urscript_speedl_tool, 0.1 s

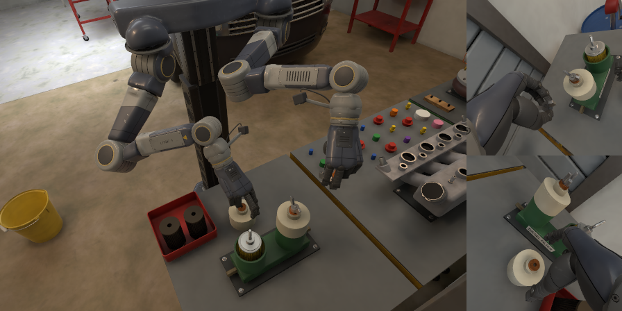R -13 677 473, 0 100 0, 62 0 -78, 96, tips 15 -13 123, 24 106 124, 6 107 125, -10 41 66, -21 39 59. L 202 533 428, 0 100 0, 16 0 99, 11, tips 15 -32 124, 24 -58 125, 6 -59 125, -10 -43 56, -22 -41 51. Base. Camera 1622, -4 72 70, 100 6 0

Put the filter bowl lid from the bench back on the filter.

speedl(in_tool([0.004, 0.000, 0.099, 0.00, 0.00, 0.00]), a=5) # right
rq_move(0) # right
set_thumb([0.000, 0.000, 0.000]) # right
set_index([0.000, 0.000, 0.000]) # right
set_middle([0.000, 0.000, 0.000]) # right
set_ring([0.000, 0.000, 0.000]) # right
set_little([0.000, 0.000, 0.000]) # right
speedl(in_tool([0.000, 0.000, 0.000, 0.00, 0.00, 0.00]), a=5) # left
rq_move(255) # left
set_thumb([0.000, 0.000, 0.000]) # left
set_index([0.000, 0.000, 0.000]) # left
set_middle([0.000, 0.000, 0.000]) # left
set_ring([0.000, 0.000, 0.000]) # left
set_little([0.000, 0.000, 0.000]) # left
set_base([0.000, 0.000, 0.00])
